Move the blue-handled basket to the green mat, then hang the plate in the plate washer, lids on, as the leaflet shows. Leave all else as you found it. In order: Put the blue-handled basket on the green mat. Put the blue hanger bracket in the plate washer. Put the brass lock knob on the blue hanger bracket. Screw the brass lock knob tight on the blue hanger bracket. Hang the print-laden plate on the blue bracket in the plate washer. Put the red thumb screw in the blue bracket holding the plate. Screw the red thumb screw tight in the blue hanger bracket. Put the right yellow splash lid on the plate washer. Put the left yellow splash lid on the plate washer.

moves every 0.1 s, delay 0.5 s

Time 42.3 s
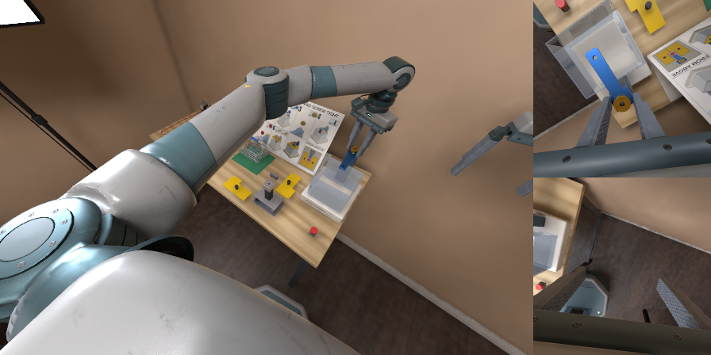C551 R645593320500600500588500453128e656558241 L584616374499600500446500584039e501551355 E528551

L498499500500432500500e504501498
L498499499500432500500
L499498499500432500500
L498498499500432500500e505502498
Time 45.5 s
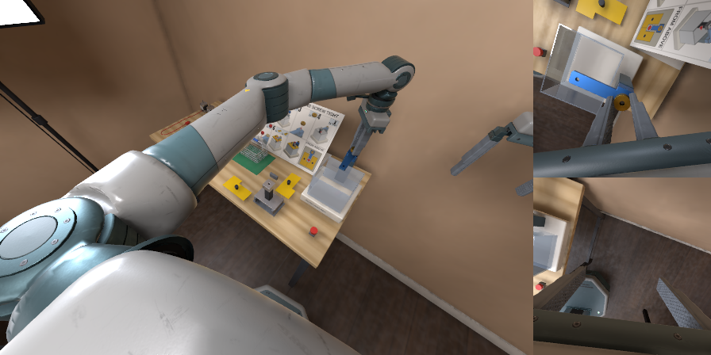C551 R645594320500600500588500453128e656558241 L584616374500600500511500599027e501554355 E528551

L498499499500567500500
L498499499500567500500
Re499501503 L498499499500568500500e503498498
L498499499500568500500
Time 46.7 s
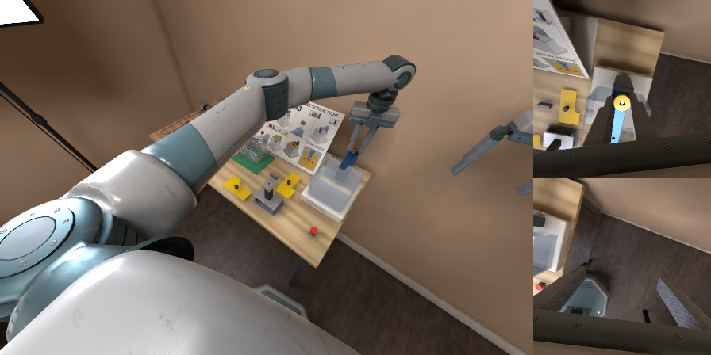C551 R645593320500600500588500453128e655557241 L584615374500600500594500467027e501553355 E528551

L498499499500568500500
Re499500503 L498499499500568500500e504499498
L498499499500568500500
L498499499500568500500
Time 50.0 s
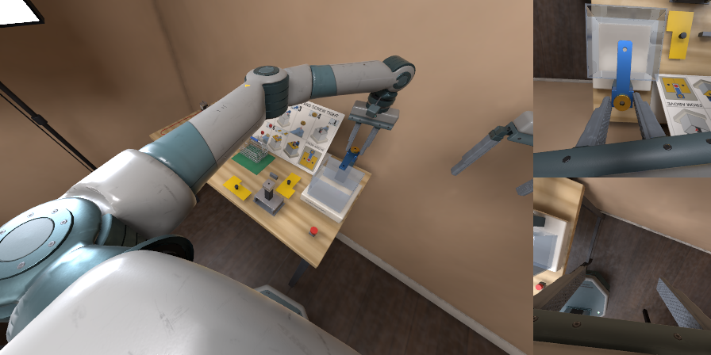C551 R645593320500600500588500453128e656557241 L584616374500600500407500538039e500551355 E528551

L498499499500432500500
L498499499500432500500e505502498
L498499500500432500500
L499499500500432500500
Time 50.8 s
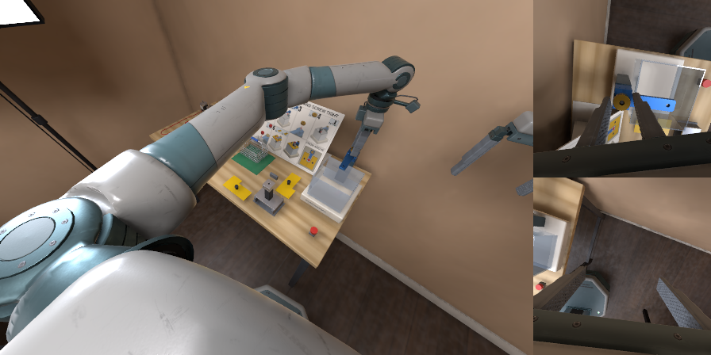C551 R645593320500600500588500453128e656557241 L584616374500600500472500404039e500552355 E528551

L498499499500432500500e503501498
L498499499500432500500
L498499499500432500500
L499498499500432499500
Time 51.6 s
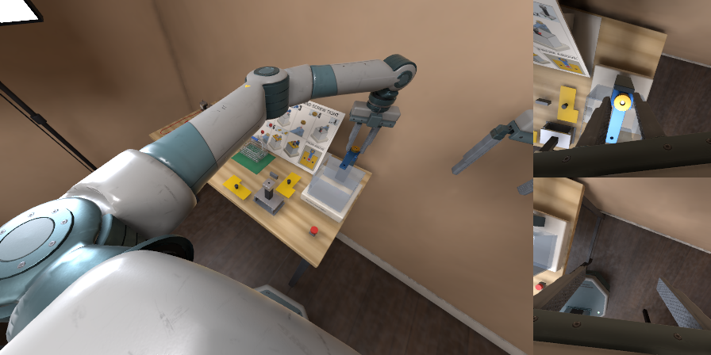C551 R645592320500600500588500453128e656556241 L584615374499600500598501481039e501551355 E528551

L499499499500432500500
L499498499501444500500
L498499499500467500500
L498499499
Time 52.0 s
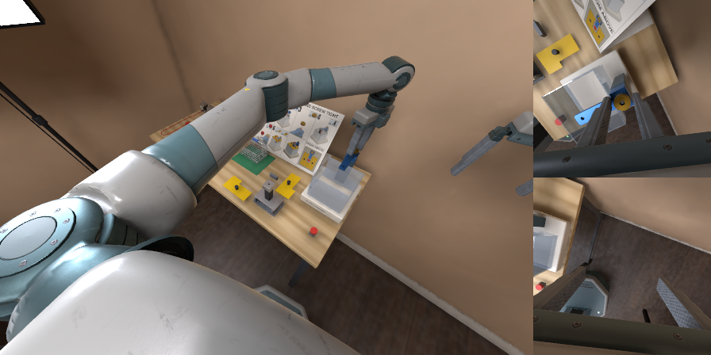C551 R645594320500600500588500453128e656557241 L584616374500600500580500561039e501553355 E528551

L498499500500497499500
L499499499500500500461
L499499499500500500500
hold
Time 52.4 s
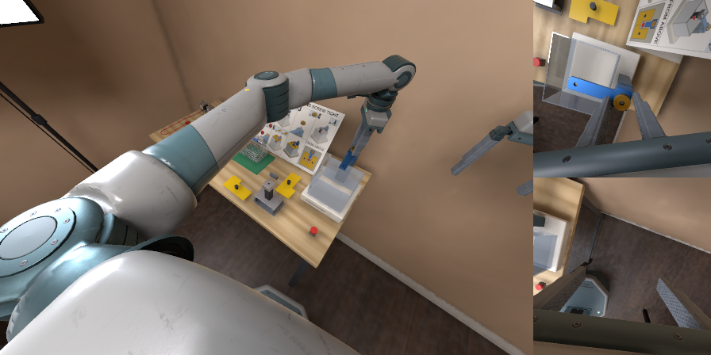C551 R645593320500600500588500453128e655558241 L584615374499600500517500599039e501554355 E528551

hold
L498499499500513500500
L498499499500535500500e502498498
L498499499500554500500
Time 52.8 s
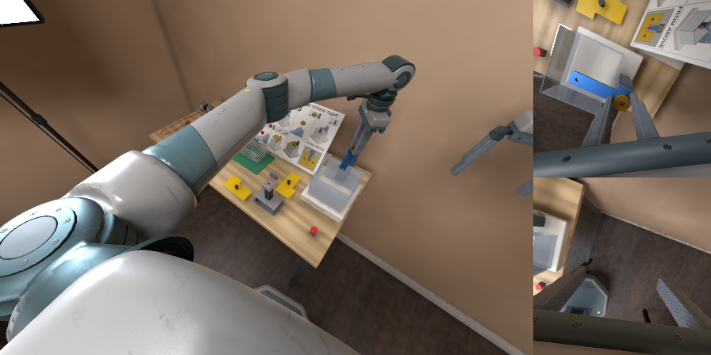C551 R645593320500600500588500453128e656558242 L584616374500600500511500599029e501554355 E528551

L498499499500564500500
L499499499500567500500
L499499499500568500500e503499498
L498499499500568500500
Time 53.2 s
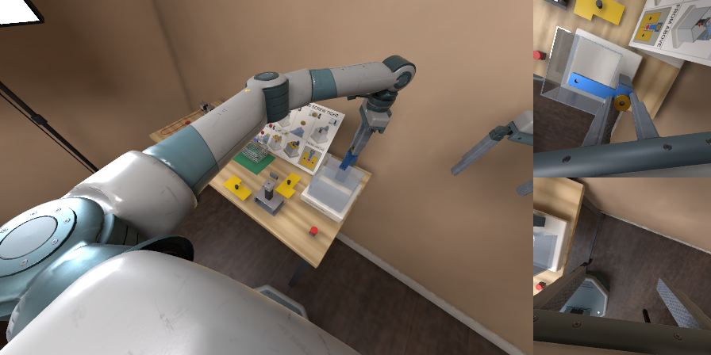C551 R645593320500600500588500453128e656558242 L584616374500600500519500598029e501554355 E528551

L498499499500568500500
L498499499500568500500e502497499
L498499499500568500500
L498499499500568500500
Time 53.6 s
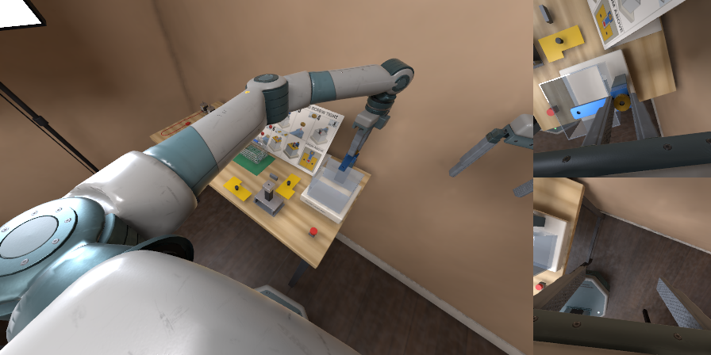C551 R645595320500600500588500453128e656559241 L584617374499600500582500557029e501555355 E528551

L498499499500568500500
L498499499500568500500e504498499
L498499499500567500500
L498499499500567500500
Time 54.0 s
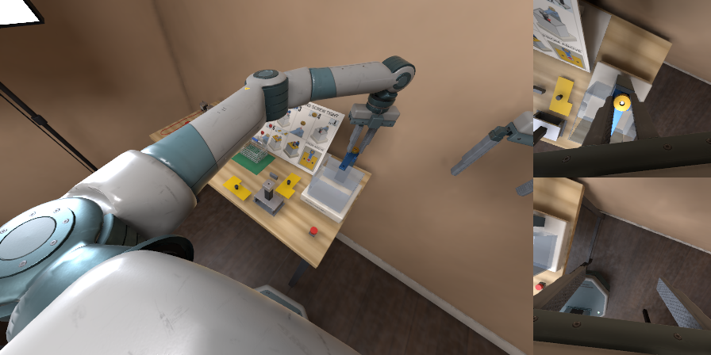C551 R645593320500600500588500453128e655558241 L584616374500600500597500477029e500553355 E528551

L497499499500568500500
L497499499500568500500e504499499
L497499499500568500500
L497499499500568501500
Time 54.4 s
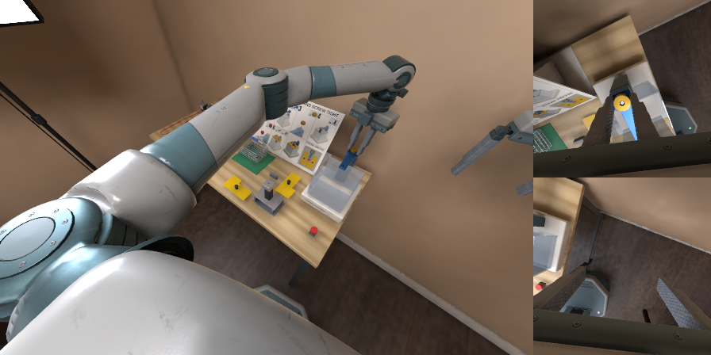C551 R645593320500600500588500453128e655558241 L584616374500600500557500418029e500552355 E528551

L497499499500568501500
L498499500500568500500e505499498
L498499500500567500500
L498499500500567500500
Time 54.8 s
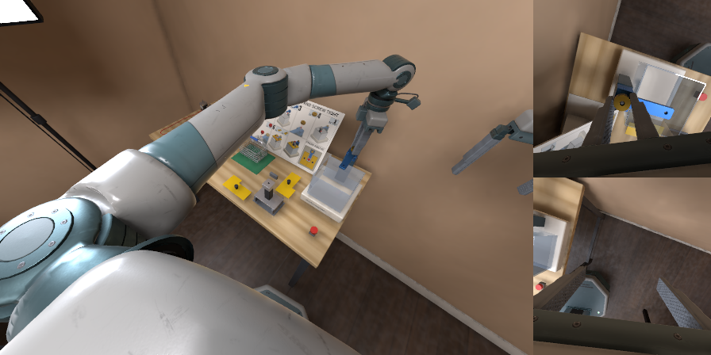C551 R645593320500600500588500453128e655558242 L584615374501600500467500405029e500551355 E528551

L498499500500568500500
L498499500500568500500e504500498
L498499500500568500500
L498499500500568500500
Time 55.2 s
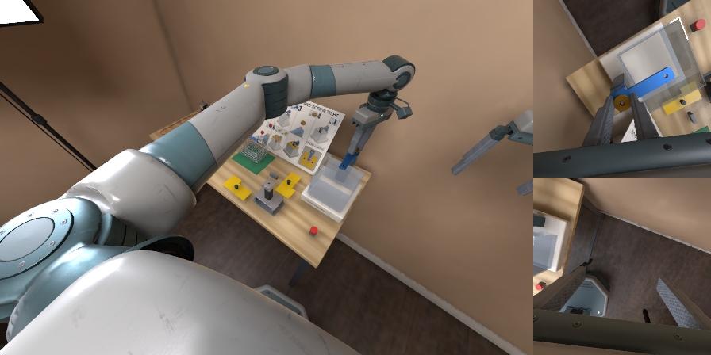C551 R645593320500600500588500453128e655558242 L584616374500600500408500461029e500551355 E528551

L498499500500568500500
L498499500500555500500e504499498
L498499500500533500500
hold
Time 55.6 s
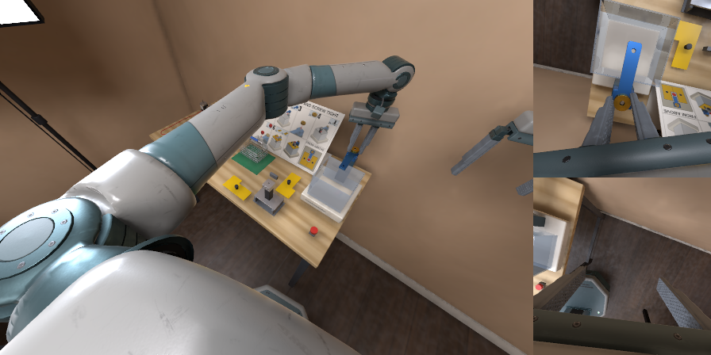C551 R645593320500600500588500453128e655558242 L584616374500600500409500542029e500551355 E528551

hold
hold
hold
L499499499500500500515
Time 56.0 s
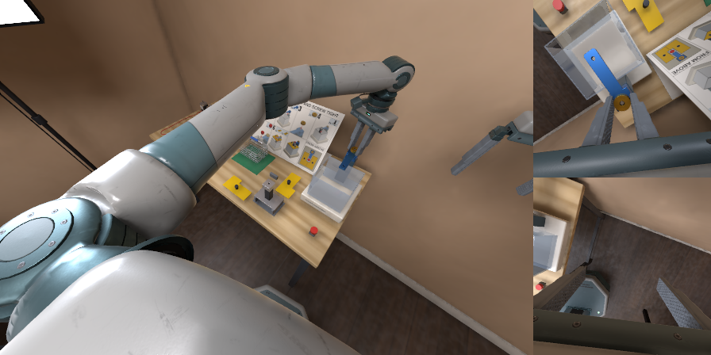C551 R645593320500600500588500453128e655558242 L584616374500600500462500593029e500551355 E528551

L499499499500500500510
hold
hold
L498499499500487500500
L498499499500465500500
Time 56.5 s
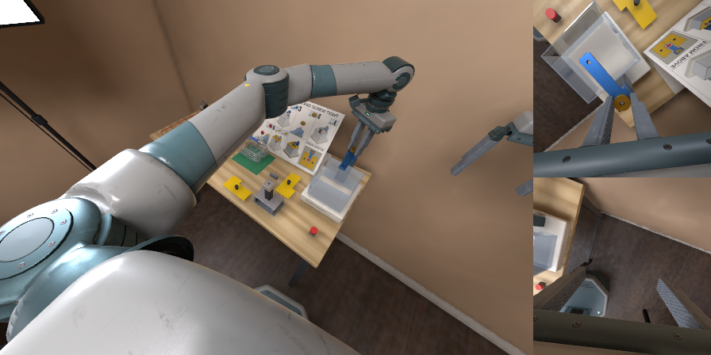C551 R645593320500600500588500453128e655558242 L584616374500600500468500595029e500551355 E528551

L498499499500446500500
L498499499500436500500e503500499
L498499500501433500500
L498498500501432500500
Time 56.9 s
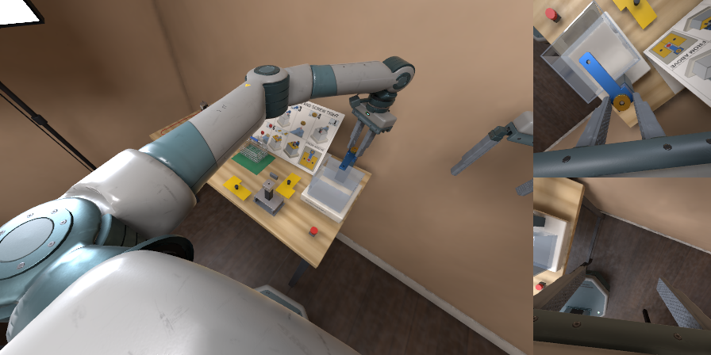C551 R645593320500600500588500453128e655558241 L584616374500600500468500595039e501551355 E528551

L499499499500432500500
L499499499500432500500e504501498
L498499499500432500500
L498498500500432500500
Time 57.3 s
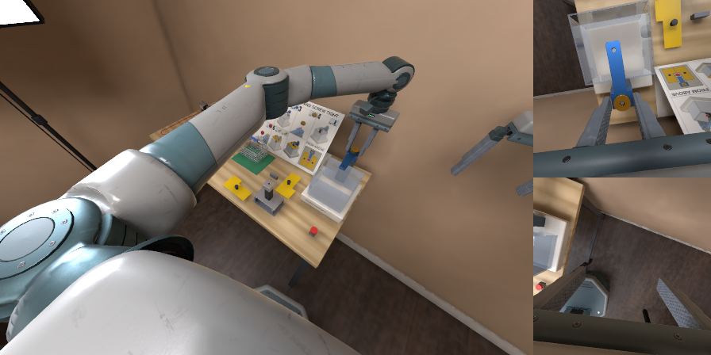C551 R645593320500600500588500453128e655558241 L584616374500600499424500565039e501551355 E528551

L498499499500432500500
L498499499500432500500e504502498
L498499499500432500500
L499499499500433500500
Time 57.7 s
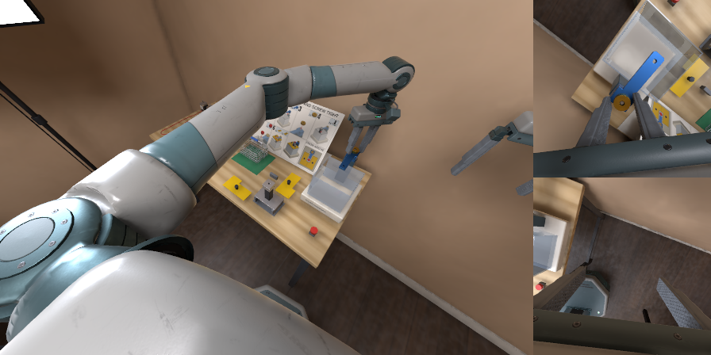C551 R645593320500600500588500453128e655558241 L584616374500600500401500487039e501551355 E528551

L498500499500433500500e504502498
L499499499500432500500
L498499500500432500500
L498498499500432500500
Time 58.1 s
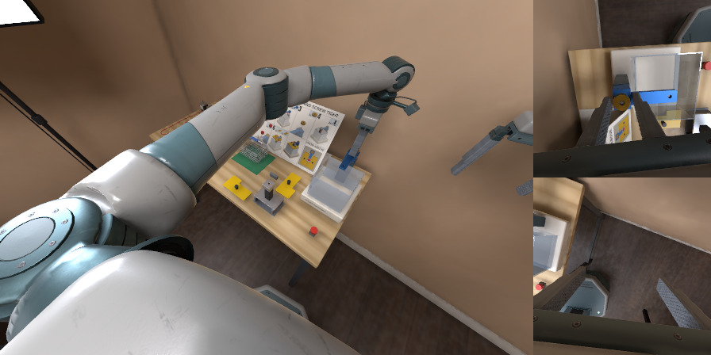C551 R645593320500600500588500453128e655558241 L584616374500600500453500412039e500552355 E528551

Re499501502 L498499499500432500500e504501498
L498499499500432500500
L499499500500432500500
L499499499500433500500
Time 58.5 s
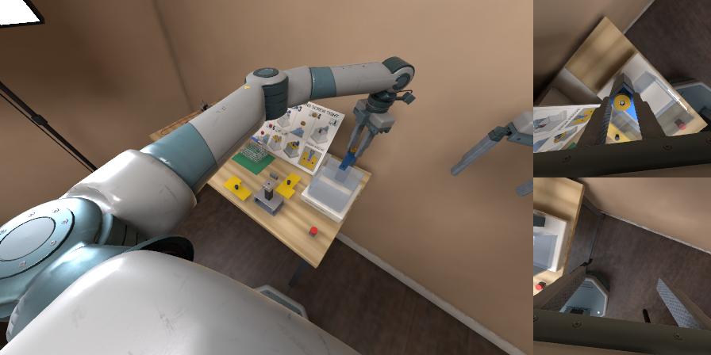C551 R645594320500600500588500453128e655558241 L584616374500600500533500406039e500552355 E528551

L499499499500433500500e503503497
L498499499500432500500
L498499499500432499500e502500500
Re499502503 L498500499500432500500
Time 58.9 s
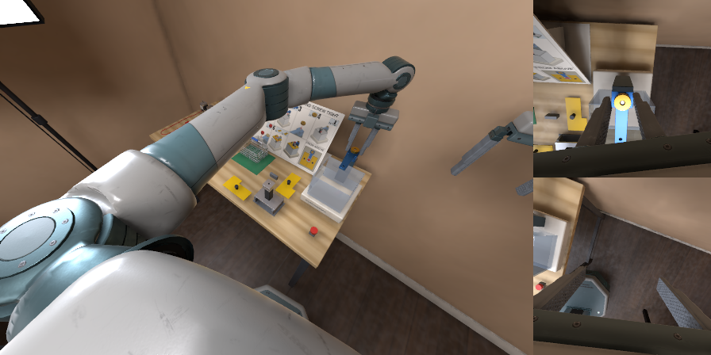C551 R645593320500600500588500453128e655558241 L584616374500600500592500462039e501552355 E528551

L498499500501432500500
L499497500500432500500
L498499499500445500500
L498499499500467500500
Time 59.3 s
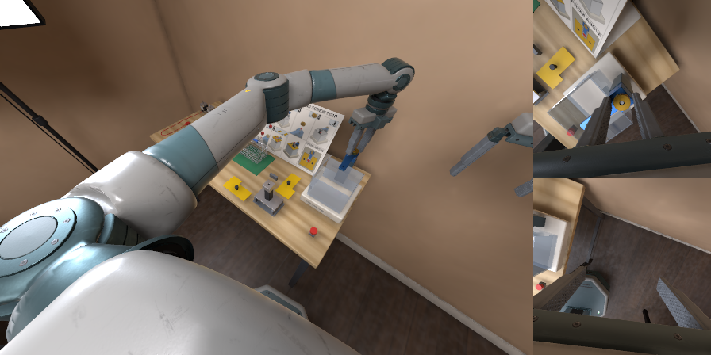C551 R645594320500600500588500453128e655558241 L584617374500600500591501543039e501554355 E528551

hold
hold
L498499499500500499461
hold
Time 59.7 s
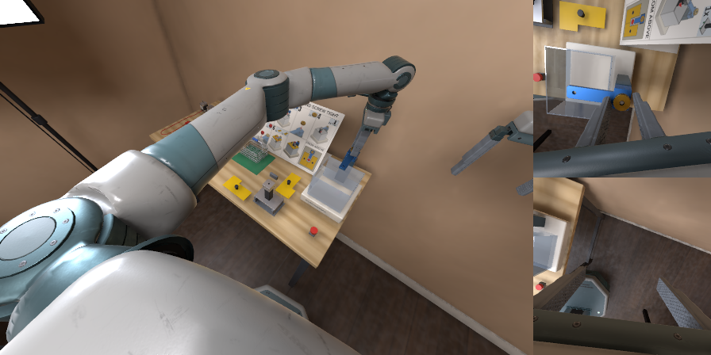C551 R645593320500600500588500453128e655558241 L584616374500600500530500595039e501553355 E528551

hold
hold
L498499499500513500500
L498499499500535500500
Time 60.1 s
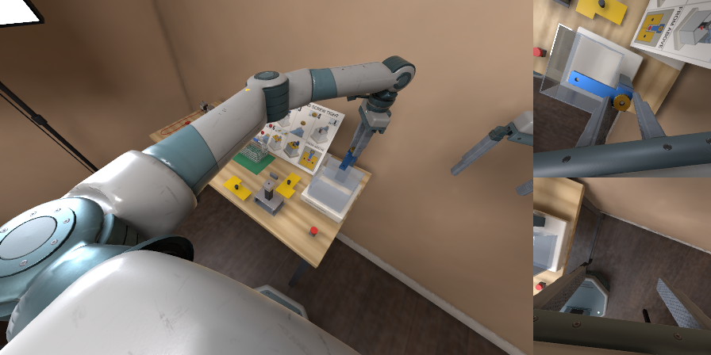C551 R645593320500600500588500453128e656558241 L584616374499600500511500599039e501554355 E528551

L498499499500554500500
L498499499500564500500e504498498
L498499499500567500500
L498499499500568500500
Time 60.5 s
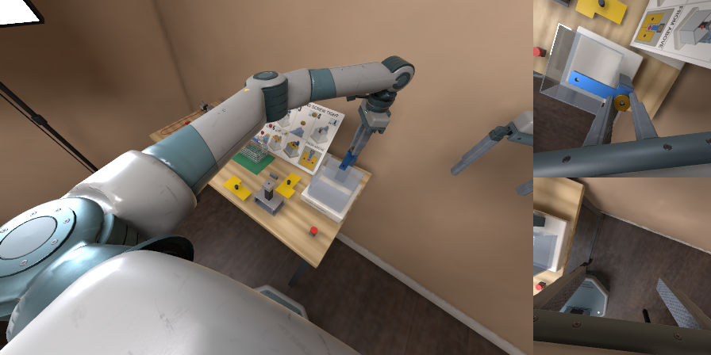C551 R645593320500600500588500453128e656558241 L584616374500600500511500599027e500554355 E528551

L498499499500568500500
L498499499500568500500e504497498
L498499499500568500500
L498499499500568500500
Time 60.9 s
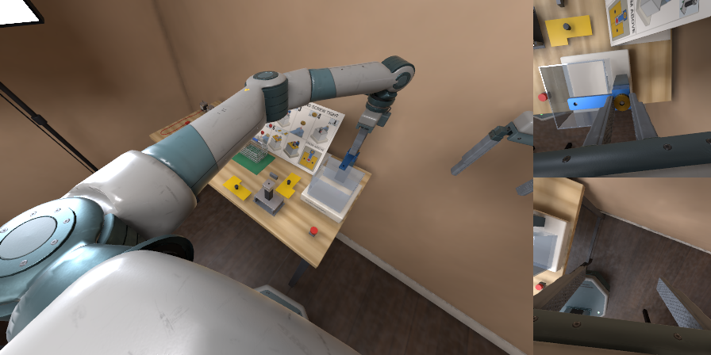C551 R645593320500600500588500453128e655558241 L584616374500600500569500573027e501554355 E528551

L498499499500568500500
L498499499500568500500e503500498
L498499499500567500500
L498499499500567500500
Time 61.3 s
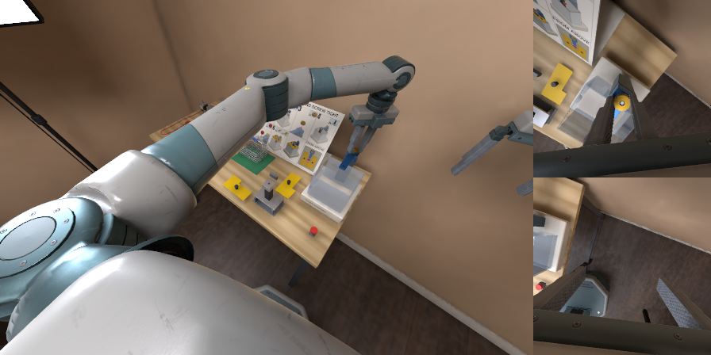C551 R645593320500600500588500453128e655558241 L584616374500600500600500498027e500553355 E528551

L498499499500568500500e504500498
L498499499500568500500
L498499499500568500500
L497499499500568500500e503498499
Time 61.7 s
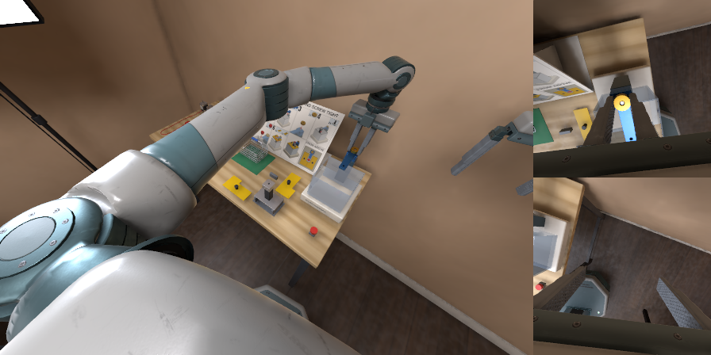C551 R645593320500600500588500453128e655558241 L584616374500600500565500424027e500552355 E528551

L497499499500568500500
L497499499500568500500
L498499500500568500500
L498499500500567500500e505499498
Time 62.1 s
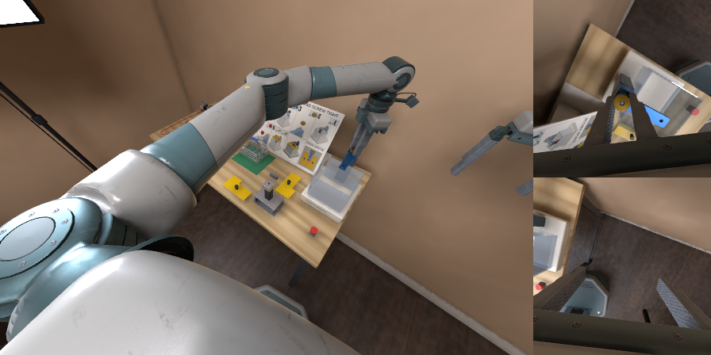C551 R645593320500600500588500453128e655558241 L584616374500600500488500401027e500552355 E528551

L498499500500567500500
L498499500500568500500
L498499500500568500500
L498499500500568500500e504500498
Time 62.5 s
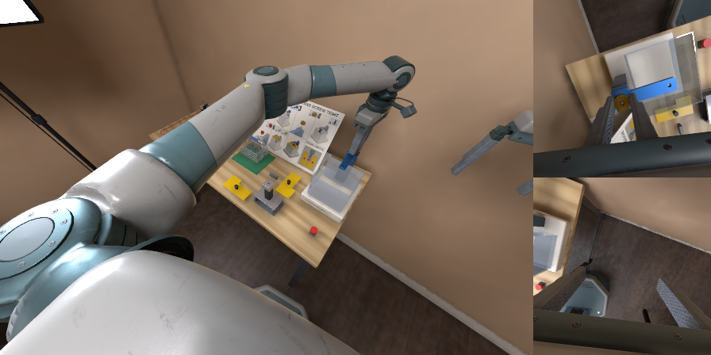C551 R645593320500600500588500453128e655558241 L584616374500600500418500443027e500551355 E528551

L498499500500568500500
L498499500500568500500
L498499500500555500500
L498499500500533500500
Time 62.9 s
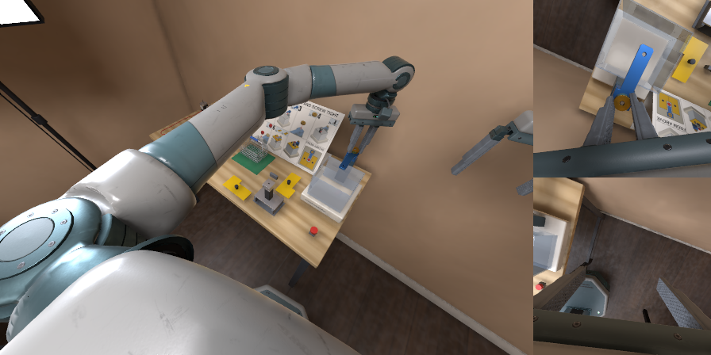C551 R645593320500600500588500453128e656558242 L584616374500600500401500511027e500551355 E528551

hold
hold
hold
hold
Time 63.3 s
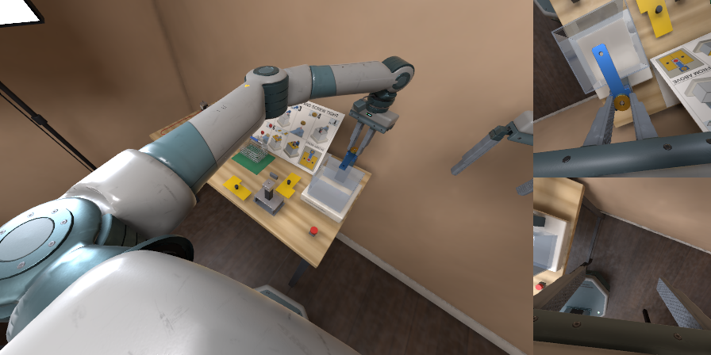C551 R645593320500600500588500453128e655558242 L584616374500600500450500587027e500551355 E528551

L498499499500500500515
L498499499500500500512
hold
L499499499
L499499499500487500500e505497498
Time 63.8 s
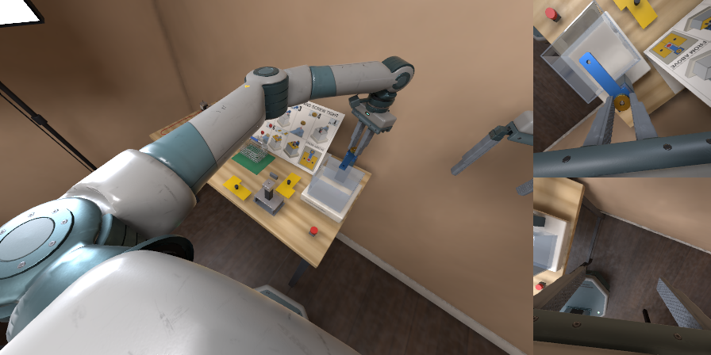C551 R645593320500600500588500453128e655558242 L584616374500600500468500595027e500552355 E528551

L499499499500465500500
L498499499500446500500
L499499499500436500500
L498499499500433500500e504500499
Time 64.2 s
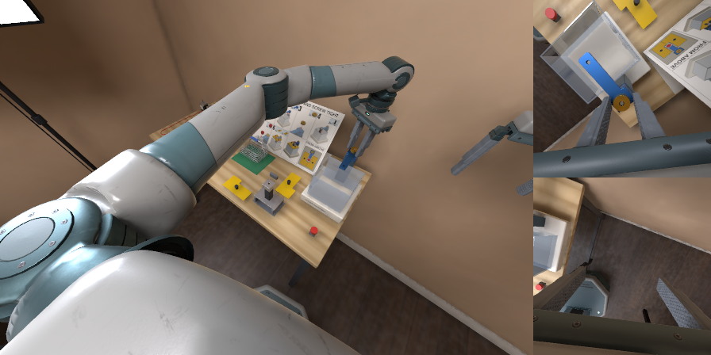C551 R645593320500600500588500453128e656558241 L584616374500600500468500595039e500552355 E528551

L498499499500432500500
L498499499501432500500
L499499499500432500500
L499499499500432500500
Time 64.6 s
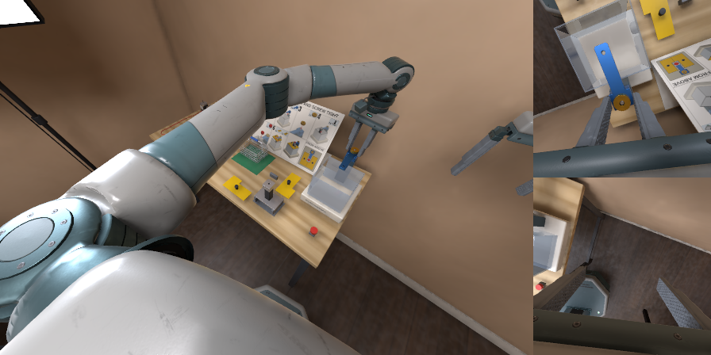C551 R645593320500600500588500453128e655558241 L584616374500600500438500578039e500551355 E528551

L498499500500432500500e505502498
L498499500500432500500
L498499499500432500500
L498499499500433500500e504501498
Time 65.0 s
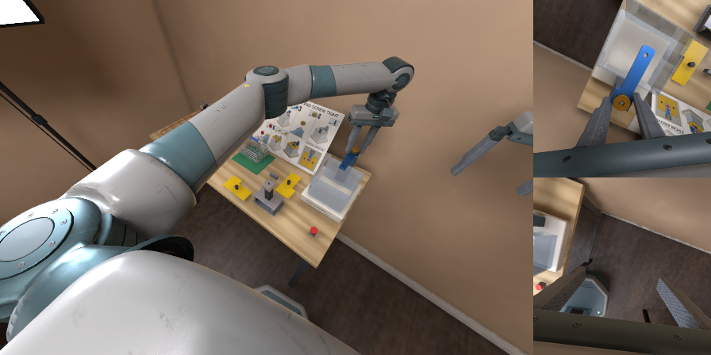C551 R645593320500600500588500453128e656558241 L584616374500600500400500507039e500551355 E528551

L498499499500433500500
L498499499500432500500
L498499499500432500500e504501498
L498499499500432500500
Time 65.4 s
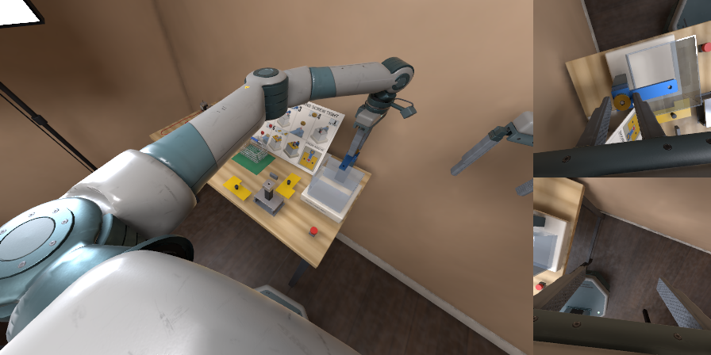C551 R645594320500600500588500453128e655558241 L584617374500600500428500431039e500552355 E528551

L499498500500432500500
L499498499500432500500
L499499499500432500500e504502497
L498500499500433500500
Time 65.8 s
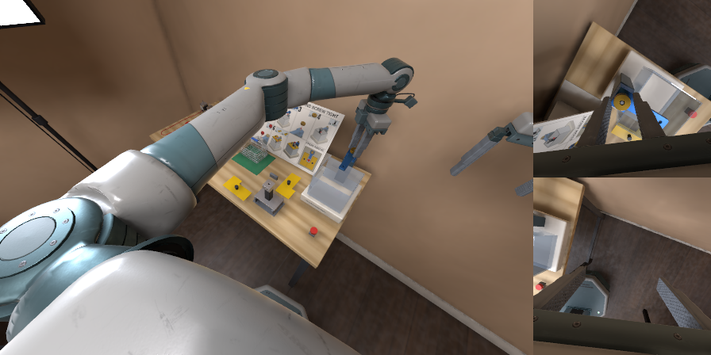C551 R645594320500600500588500453128e656558241 L584617374500600500513500401039e500553355 E528551

L498499499500433500500
L498499499500432500500e502501498
L498499499500432499500
L499499500500432499500
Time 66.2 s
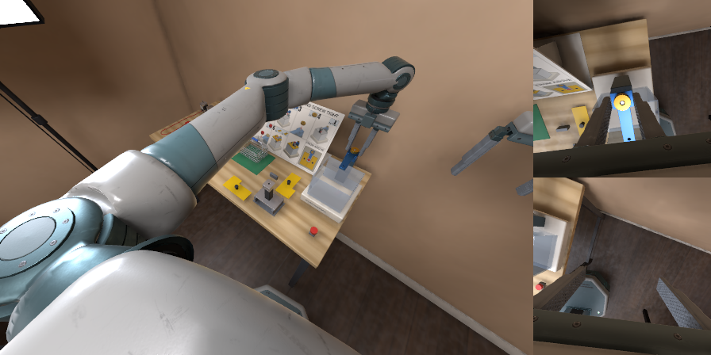C551 R645593320500600500588500453128e656558241 L584616374500600500582500443039e501553355 E528551

L499498500500432500500
L498499499500432500500e505502497
L498499499500432500500
L498499499500445500500
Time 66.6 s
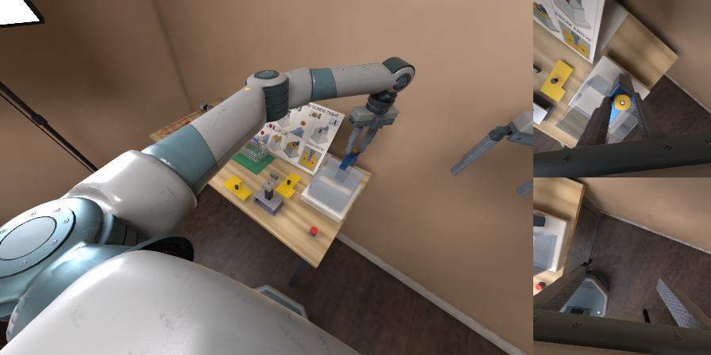C551 R645593320500600500588500453128e656557241 L584616374499600500597501523039e501553355 E528551

L498500499500467500500
hold
hold
L499499499500500500461
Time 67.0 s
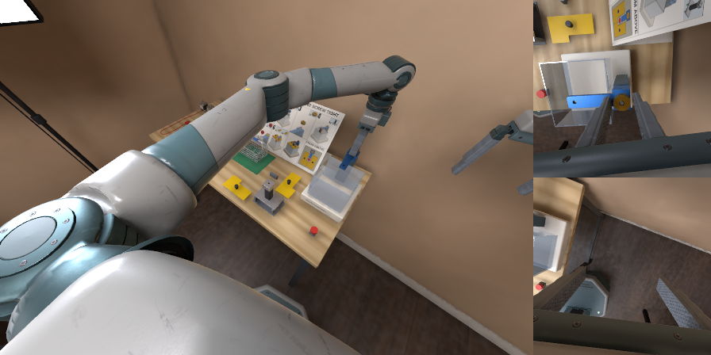C551 R645594320500600500588500453128e655558241 L584617374500600500548500588039e501554355 E528551

hold
hold
hold
L498499499500512499500
